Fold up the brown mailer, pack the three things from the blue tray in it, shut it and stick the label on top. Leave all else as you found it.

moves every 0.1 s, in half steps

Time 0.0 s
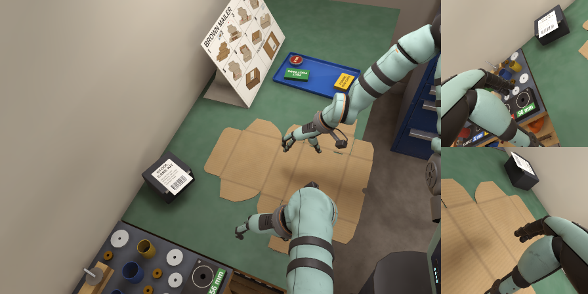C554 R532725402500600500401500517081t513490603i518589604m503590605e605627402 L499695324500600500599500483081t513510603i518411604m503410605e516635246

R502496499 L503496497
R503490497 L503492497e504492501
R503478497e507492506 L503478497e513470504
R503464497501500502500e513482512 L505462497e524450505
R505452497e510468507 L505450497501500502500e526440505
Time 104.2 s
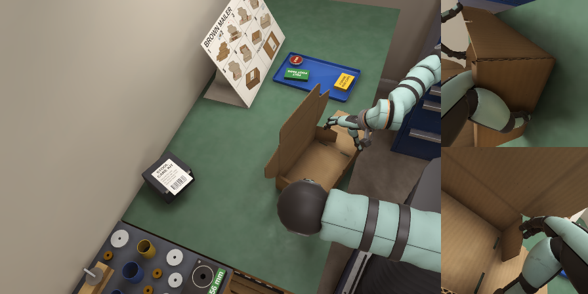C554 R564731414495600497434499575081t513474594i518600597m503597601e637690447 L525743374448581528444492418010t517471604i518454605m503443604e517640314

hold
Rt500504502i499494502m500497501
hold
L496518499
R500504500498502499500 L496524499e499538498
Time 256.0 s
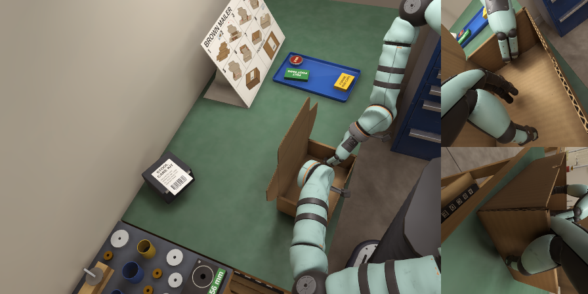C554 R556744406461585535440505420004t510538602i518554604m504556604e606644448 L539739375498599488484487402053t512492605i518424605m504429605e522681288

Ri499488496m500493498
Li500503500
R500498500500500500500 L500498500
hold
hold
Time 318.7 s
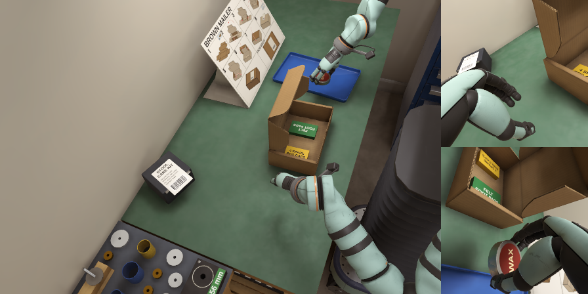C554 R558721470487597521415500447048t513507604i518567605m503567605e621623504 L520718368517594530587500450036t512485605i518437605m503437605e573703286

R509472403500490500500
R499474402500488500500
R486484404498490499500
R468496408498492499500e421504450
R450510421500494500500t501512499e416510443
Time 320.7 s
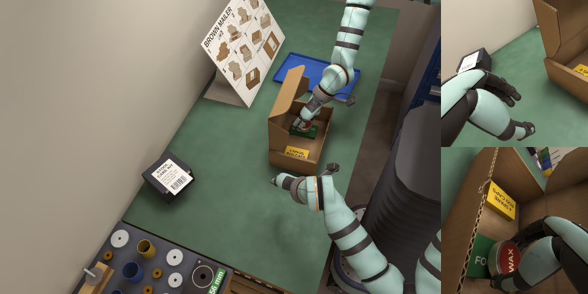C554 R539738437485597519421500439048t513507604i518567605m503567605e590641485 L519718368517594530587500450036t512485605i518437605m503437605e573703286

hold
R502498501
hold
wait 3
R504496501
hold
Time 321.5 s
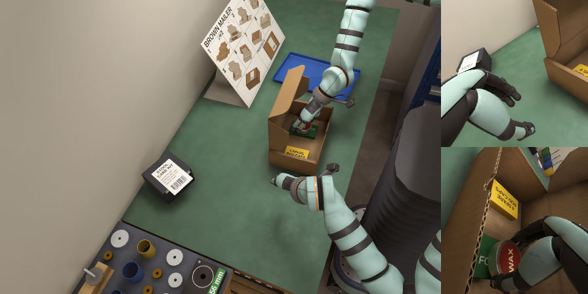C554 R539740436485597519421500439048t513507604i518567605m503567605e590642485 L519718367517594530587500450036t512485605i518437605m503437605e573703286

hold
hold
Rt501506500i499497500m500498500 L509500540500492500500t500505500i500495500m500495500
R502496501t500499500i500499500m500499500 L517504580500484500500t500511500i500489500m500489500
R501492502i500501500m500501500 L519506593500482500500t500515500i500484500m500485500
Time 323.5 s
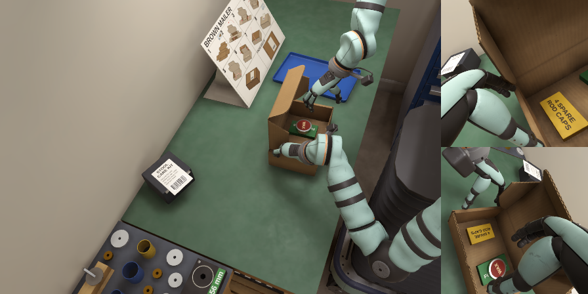C554 R549698423518598502402518491064t513501604i518577605m503577606e594600468 L525725397512594532595499467079t512506604i518415606m503415605e570713312

R503438488492534485500
R500438492492532485500
R499448496491528487500
R499454498493522490500
R488442505
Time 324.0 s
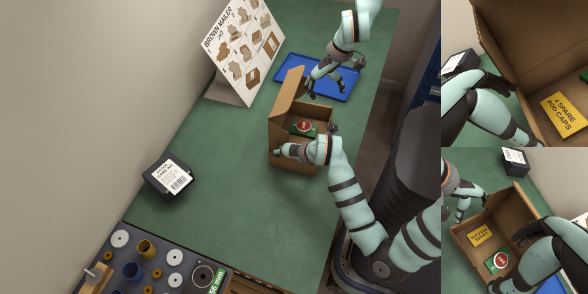C554 R549683421528595489405529514064t513501604i518577605m503577606e600589463 L525725397512594532595499467079t512506604i518415606m503415605e570713312

R474430511
R457444519500502500500
R443468525
R434492529 L502498501
R433508531
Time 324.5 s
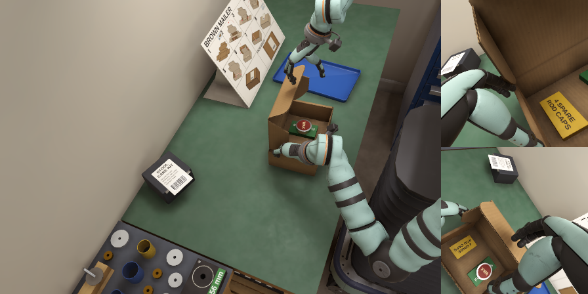C554 R534674427528595489406530515064t513501604i518577605m503577606e599593467 L525725397512594532595499467079t512506604i518415606m503415605e570713313

R438518528
R445524524
R450526523
R455524520
R471514513
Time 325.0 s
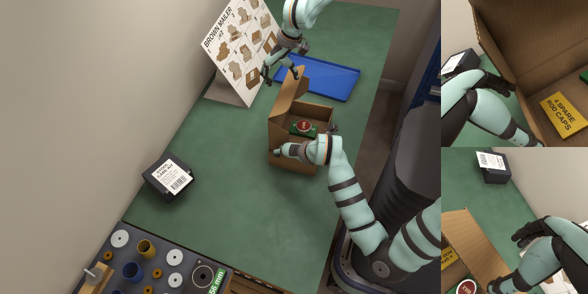C554 R519681433529595489406530515064t513501604i518577605m503577606e590604468 L525725397512594532595499467079t512506604i518415606m503415605e570713313

R493504504
hold
hold
hold
hold
hold
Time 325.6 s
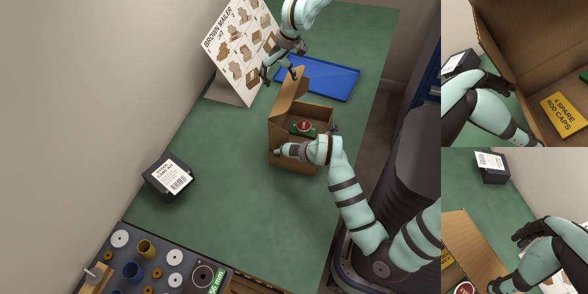C554 R518681433528595489406529515064t513501604i518577605m503577606e590605468 L525725397512594532595499467079t512506604i518415606m503415605e570713312

L499498502
hold
hold
hold
R502498501t500506500i500496500m501495500 L502500499
R500500500 L502504501
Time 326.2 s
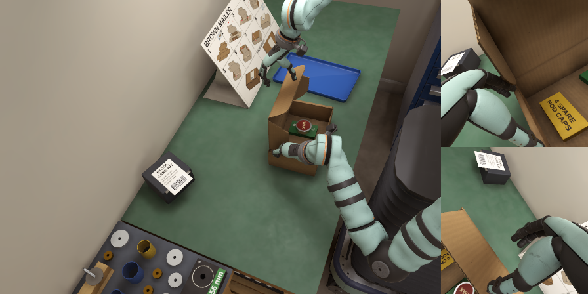C554 R518681433528595489406529515062t513502604i518577605m503576606e590606468 L525726397512594532595499467079t512506604i518415606m503415605e570713313

R502502501i500496500m500495500 L502506501
R504504499t499501500i500501500m500499500 L502506501
R509510496t500505500i500497500m500499500 L502506499
R514518494t500502500i500498500m500498500e495502495 L502506499
R519528493t500502500i500499500m500499500e499502498 L502506499
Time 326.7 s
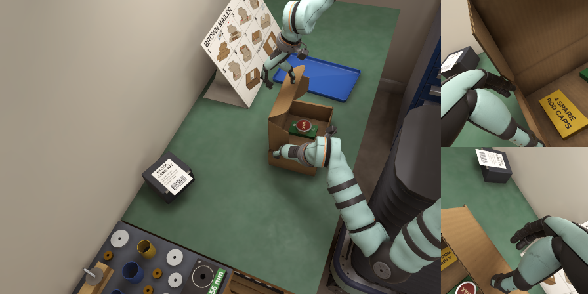C554 R519684432528595489406529515052t513508604i518573605m504572606e589606467 L525727397512594532595499467079t513507604i518415605m503415605e571713312

R521536493t500506500i500496500m500496499e494508498 L502508501
R514542496t499500500i500498500m500499500e490514497 L502512501
R509544496e489516495 L502514501i499501500
R516536494504494509500m500501500 L502514501i498501500
R523524492509488521500 Lt497499500
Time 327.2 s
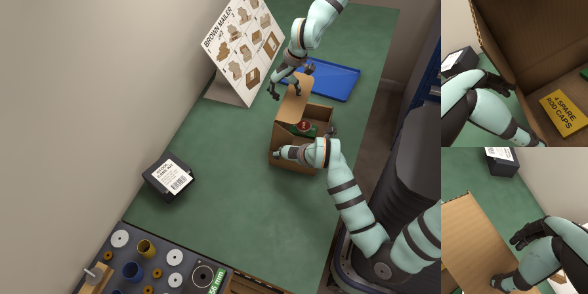C554 R524695430525596491405526514050t513507604i518570605m504570605e588607466 L524728397512594533594499467080t515508604i519414605m503415605e570713312

R530516490509486527500e510470486 L504512501
R536516489508484529500e512484503 L502510501t496498500
R536518489510482530500 L502508501i497502500
R532520488511482528500 L502504501t495498500
R530522488511482528500t498502500
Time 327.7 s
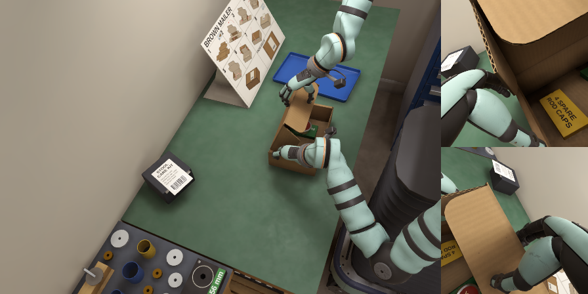C554 R532701428500600502400500500050t513508604i518570605m504570605e590605467 L524728397513594532594499467080t514508604i518414605m503415605e570713312

R530526488512482530500
R530530488514484531500 Lt496497501
R529530487513486527500 Lt495497501i499502501
R519522491508492517500i502494500
Rt499502500i502496501 Lt496497501
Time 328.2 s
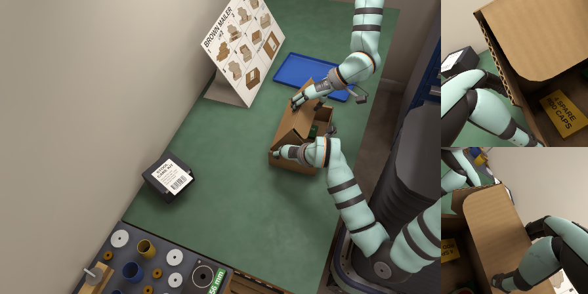C554 R537706426475596511404476486055t512509604i515578604m503573605e588617474 L524728397512594532595499467080t512507604i517415605m503415605e570713312

Rt500506500i502492501m500496500
Rt501510500i502489501m500494500
Rt501511499i502487501m501493500 Lt497497501
R504506495 Li500502501
Rt501507499m501492499
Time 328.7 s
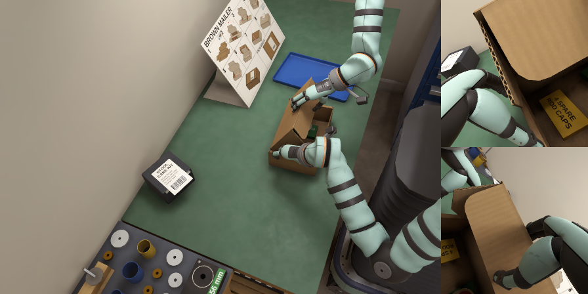C554 R537706426474596511404475487051t513513604i515579604m503573605e588618474 L525728397512594532595499468079t512507604i517415605m503415605e570713312

Rt500504500i503489501m501494500
Rt500502500i503490501m501495500 Li500502500
Rt499500500i503492501m501496500 L501496496t497496501i501502500
Rt499499500i503493501m501497500 L501488496
Rt499498500 Lt499497500i501499499
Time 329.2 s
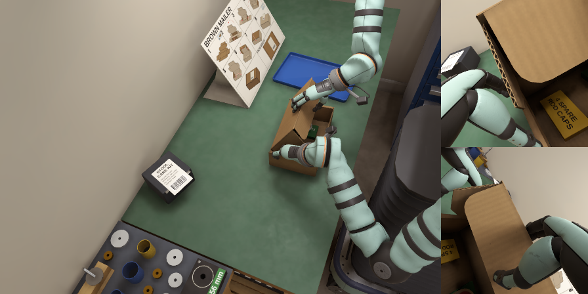C554 R538707425474596510404476486050t513513604i516578605m503572605e588618474 L524727397512594532595499468075t510504605i518420607m503415605e570713312

R503506497501498498500i502494501 L502494499t502501500
Rt498502500 Lt503503500i500495499
Rt498506500i501495501m500499500
Rt499509499i501493500m500498500
R502504501501498502500t498510499e497502497 Li500498499
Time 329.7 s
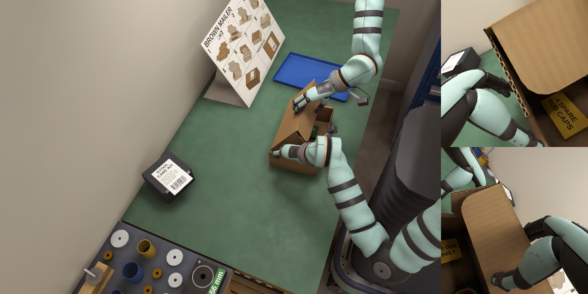C554 R538707425475596510404476486050t513510605i517576605m503570605e588618474 L525726397512594532595499467078t512506605i518416606m503415605e570713312

R511518497507494510500i501492500 L504508501
R521532491513492518500t498506500i501494501 L506514502
R524538490514492523500t498502500i501496501 L506512500
R519540493512496522500t498501500i501497501m500501500e486582506 L504512501i500497499
R514540494507502519500t498500500i501498500e496594515 Lt499501500
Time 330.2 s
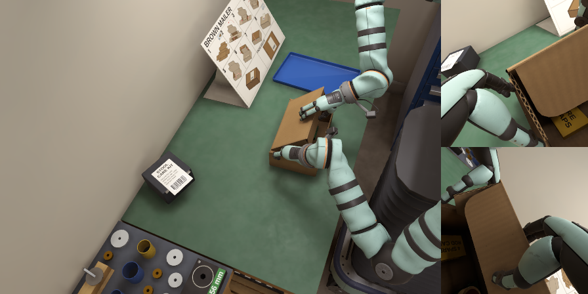C554 R542715423458589517410462478048t514511605i517575605m503569605e584632474 L525728397512594533595499467078t514506605i518416606m503415605e571713312

R511538497501510517500t498500500i501498500 L503514503i499497499
R511534499496518513500 L504514501i499497498
R509526498491522510500t499504499i501496500e512586508 L504514501t498501500i499497498
R504516499t499508499i500495500m500498500 Li499498498
R501506504498506501500 Li498498498
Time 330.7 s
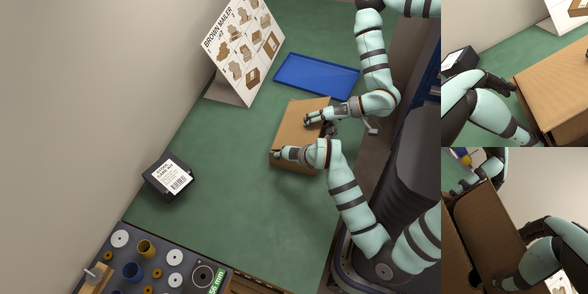C554 R545722421451585519413452491052t512508604i518576605m503571605e585654477 L525728397513594533594499467078t514506605i518416606m503415605e571713311

R498500506500502500500 Lt497501500i498497497
Li498495497
Lt496501499i498495496
R499500504499502496500t500505500i499497501m500498500 Lt496503499i499494498m500497500
R499500504494506486500t500501500i500499500m500499500 Lt495503499i500498500
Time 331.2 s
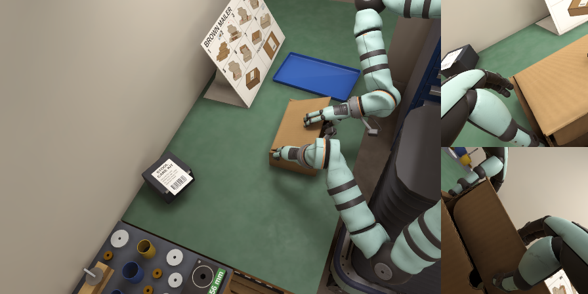C554 R545722421452586519412453492051t512510604i518575605m503571605e586654477 L525728397514594532594498467081t515508604i516410602m503414605e570713312

R501498504486512477500t500499500i500501500m500501500 L508508502i501502502m500498500
R503496503483514472500t500499500i500502500m500501500 Lt495502499i501504503
R506496502483512470500i500501500e500464506 L508506502501498504500t495502499i501505503
R506498502485508471500t499502500 L506504502t495502499i501505502
R506500502487506471500t500504500i500496500m500498500 L506502502t495502499i501505502
